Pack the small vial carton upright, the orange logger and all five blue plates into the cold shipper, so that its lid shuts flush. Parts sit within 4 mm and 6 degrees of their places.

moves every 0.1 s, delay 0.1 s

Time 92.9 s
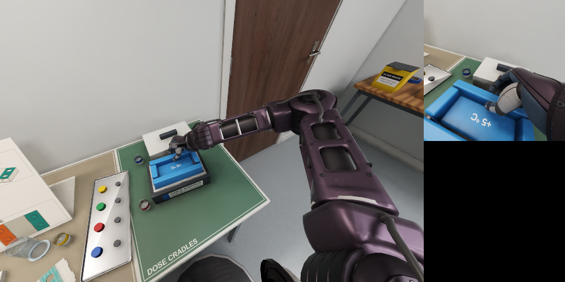C546 R464609335456588481459499591023t512521604i519556605m504556605r491536547l482535542e556548317

R491477521500498500500t501494500i501506500r500498506
R486484535500497499500r500499503l500499505
R484492544500496499500e469481503
R482496549500496499500r500500502l501499503e465489503
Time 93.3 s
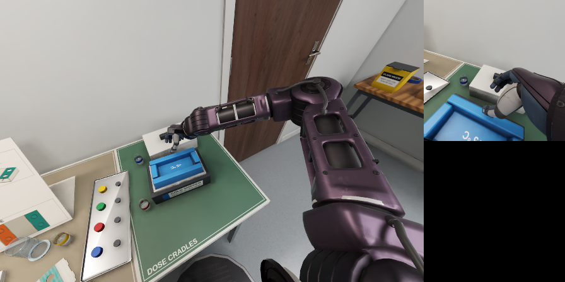C546 R460602345457588480456500590039t512514604i520565605m505565605r491534552l482533548e549540318

R482497550501497500500
R483500547501497500500
R485504541500497500500r500500502
R490510527
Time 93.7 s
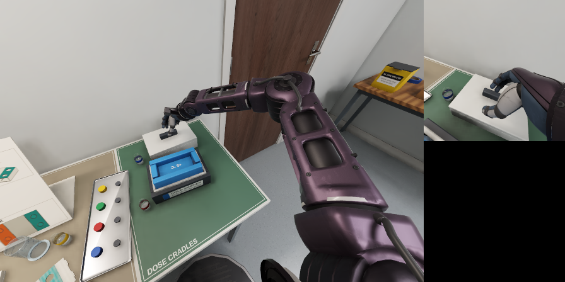C546 R454601365459588478452499588039t513513604i520564605m505565605r492534554l482532550e537547320

R494513514500498500500
R497511505
R499506501
hold
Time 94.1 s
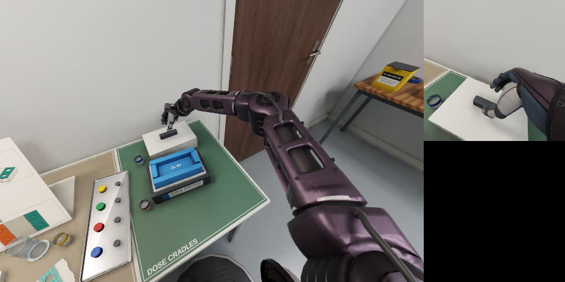C546 R451605371459588476450500586039t513513604i520564605m505565605r492534555l482532550e533553320

R500501499
hold
hold
hold
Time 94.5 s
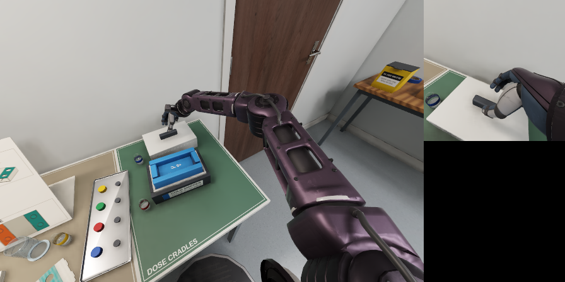C546 R451605371459588477450500587039t513513604i520564605m505565605r492534555l482532550e533553320

R500507499t500505500i500495500m500495500
R500514499
R500518499t500505500m500495500
R499517499t500506499i500497499m500498499
R499514499t500501500i500499500m500499500
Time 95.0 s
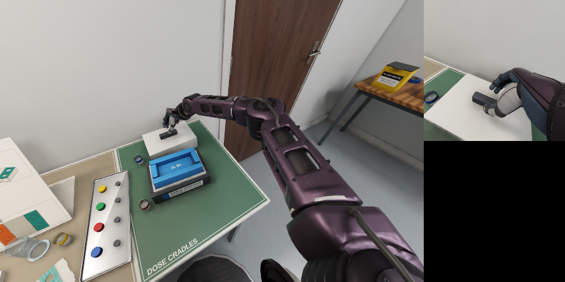C546 R452611371459588477450500587029t513518604i520560605m505560605r492534555l482532550e532558320

R499511499t501508498i499496499m500496499r500500499
R499508499t500499500i500501500m500500501r500500501
Rt500498501
R500501499i500502501r500500501
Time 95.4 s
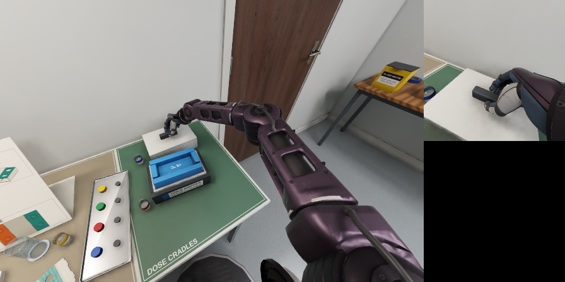C546 R452615371459588477450500587023t513522603i520558605m505558605r492534555l482532550e531560319

R500500499i500501501m500501500
hold
hold
Rt500507500i500494500m500495500
hold
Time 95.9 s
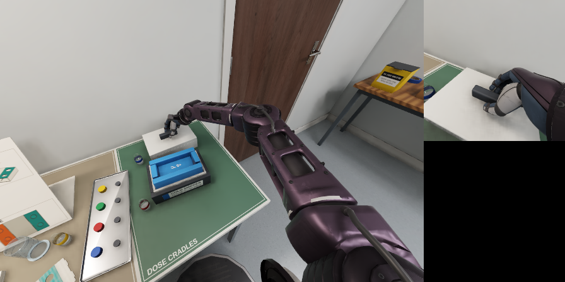C546 R452615371459588477450500587028t513519605i520559606m505560605r492534556l482532550e531560319

Ri500494500m500495500
Rt500506500i500494500m500495500
Rt500503500i500494500m500495500
Rt500500499i500499500m500495500
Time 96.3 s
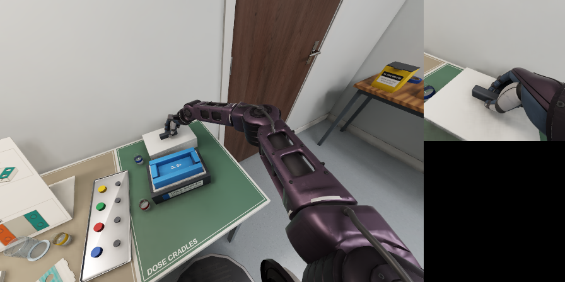C546 R452615371459588477450500587015t513525605i520553606m505553606r492534556l482532550e531560319

Rt501509497i499494498m500496498r500500499
Rt502519493i498491496m500494496r500500497l500501498
R499498498t503526490i498488495m499491495l501500498
R499489499l501500498e500490501
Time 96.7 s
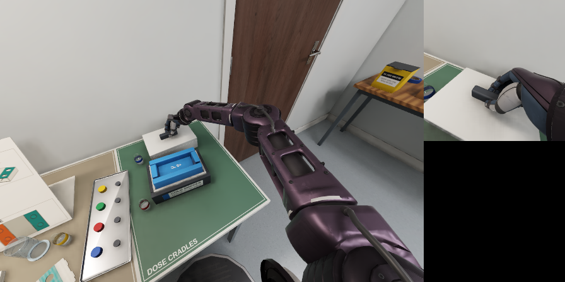C546 R452615371459588477450500587013t513526604i520552605m505552605r492534554l482533548e531560319

R500477499t502523491r500500498l501500498
R500462497t503523491r500500498
R501453494500501500500r500500498l500500498
R503449490
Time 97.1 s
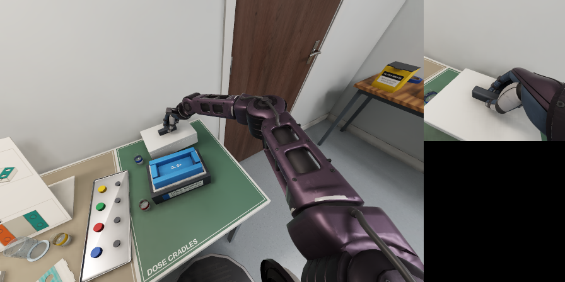C546 R452604370459588477450500587013t512527604i520552605m504552605r492534551l483533546e534551320

R505450485500501499500r500500498l500500498e514460498
R508453475500501499500
R511458466500502500500
R515469457500503500500r500501498l500501499
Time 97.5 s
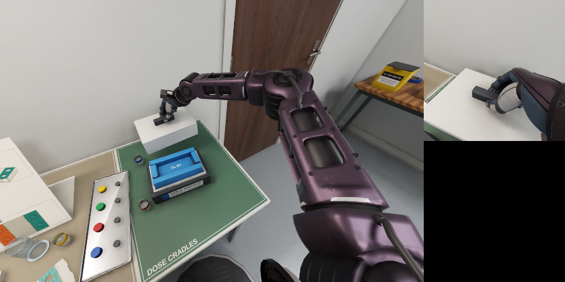C546 R455586362459589478452500588013t512527604i520552605m504552605r492534550l482533544e542535318

R517480451499503500500
R518492447499503500500
R518500445499503500500
R517506447500503500500
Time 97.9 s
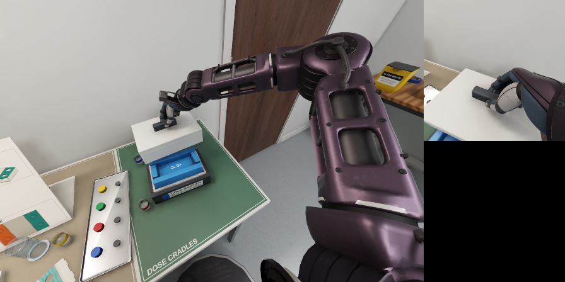C546 R462582343458588480456500590013t512527604i520552605m504552605r492535548l482534544e552523313

R516508451500503500500t504523491r500501499l500501499e520499494
R512507462500503500500
R508505473
R504502485
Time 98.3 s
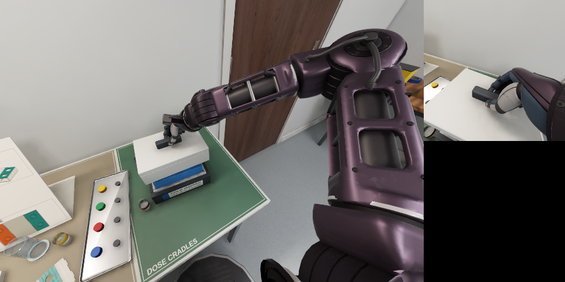C546 R467584329457588482460499592013t512527604i520552605m504552605r492535547l482535543e558523311

R501500493
R500499497
hold
hold
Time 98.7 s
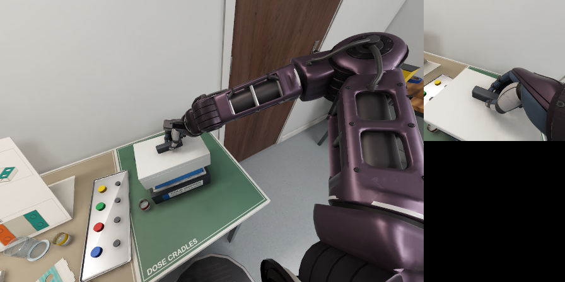C546 R467585326457588481460500592013t512527604i520552605m504552605r492535547l482535543e560524311

hold
R500503499499502500500
R500509499498503500500
R500513499498503499500
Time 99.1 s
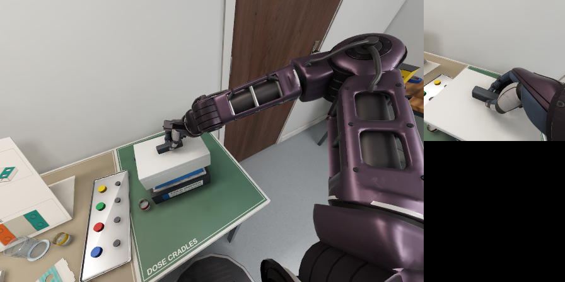C546 R468586326457588481461501592013t512527604i520552605m504552605r492535547l482535543e560524311

R500514499
R500515498
R500516498
R499516499e498511504
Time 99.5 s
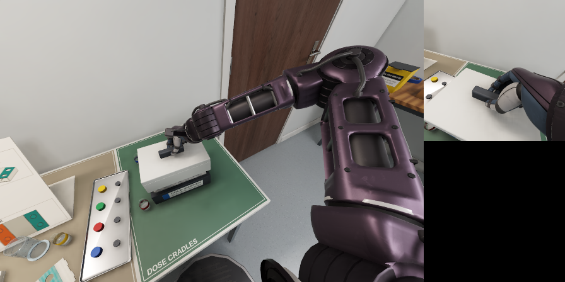C546 R468592326457588481463502593013t512527604i520552605m504552605r492535547l482535543e559529313

R499515499e498511504
R499514498e499513504
R500512498e500511503
R500508499e500506501
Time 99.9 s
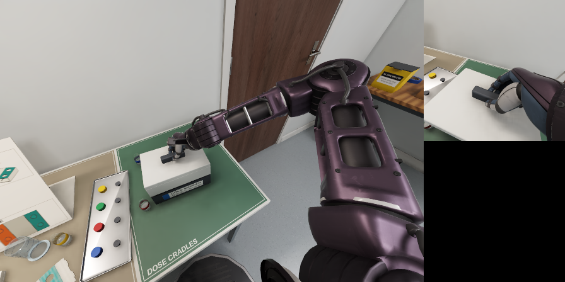C546 R468599326457588481463502593013t512527604i520552605m504552605r492535547l482535543e558534315

Re500502500
Rt505523491m500490495r499501499
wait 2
Rt504518494i499491497m500493497
Rt501506498i500497499m500497499
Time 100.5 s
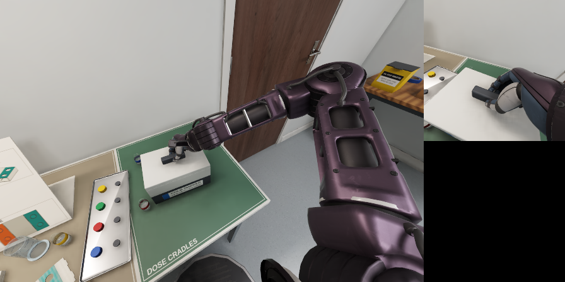C546 R468600326457588481463502593013t512526604i520551605m505552605r491536547l482535543e558535315

R499498498t500499500i500501500m500501500
R499496499t500497500i499503500m500503500
R499489499t500495500i499505500m500505500
R500479498t500484500i500516500m500516500r500500503l500499503
R502469496i500514500m500513500r500499504e505475491
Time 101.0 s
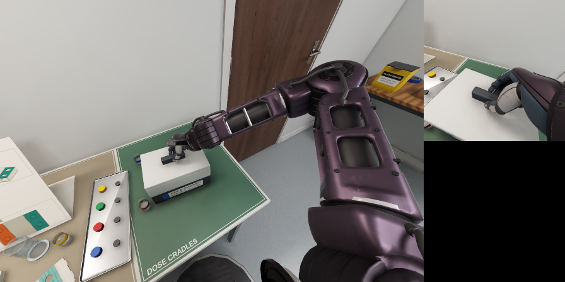C546 R468598326457588481463502593019t512523605i519554605m505555605r491536547l482535543e558534315

R504463493t500490500r500498506l500498505e508469488
R508463488t501497500r500499503l500499503e513472486
R512467483r500500503e517476484
R513475482r500500502l501500501e517481485
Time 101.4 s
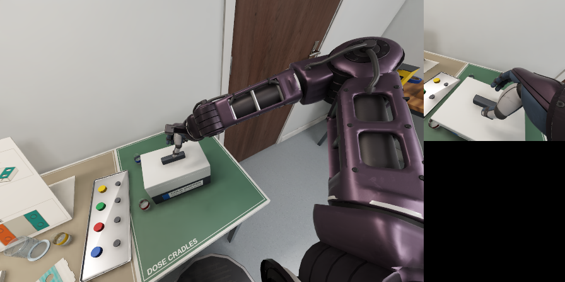C546 R470584323457588481463502593046t512510605i520568605m505568605r491534552l481533547e563522309

R512483485t500501500l501500501
R506491491l501500501
R502497496r500500501l500500501
Rl500500502
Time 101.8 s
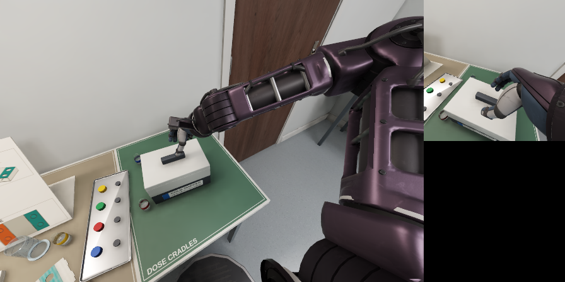C546 R474578319457588481463502593045t513510605i520568605m505568605r491534554l482533548e566519306

hold
Rr500499501
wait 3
R499501500
hold
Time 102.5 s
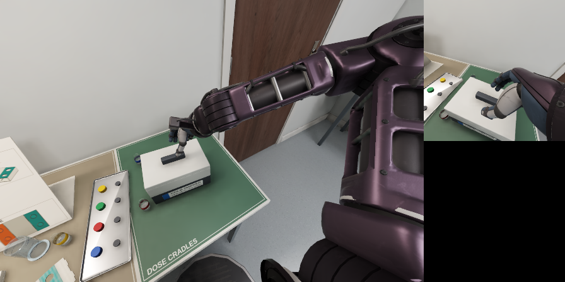C546 R474578318457588481463502593045t513510605i520568605m505568605r491534555l482533550e566519306

R499500499
hold
hold
hold
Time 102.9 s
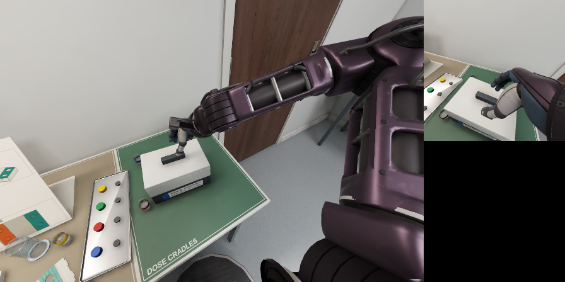C546 R474578319457588481463502593045t513510605i520568605m505568605r491534555l482533550e566519306

hold
hold
hold
hold
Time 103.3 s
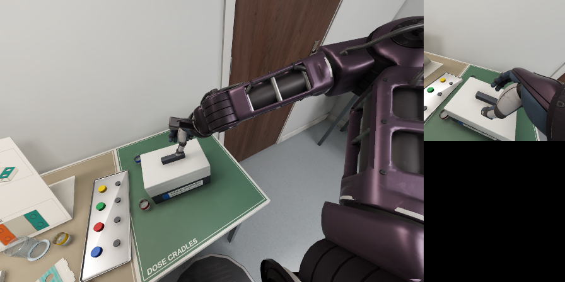C546 R474578319457588481463502593045t513510605i520568605m505568605r491534555l482533550e566519306

done
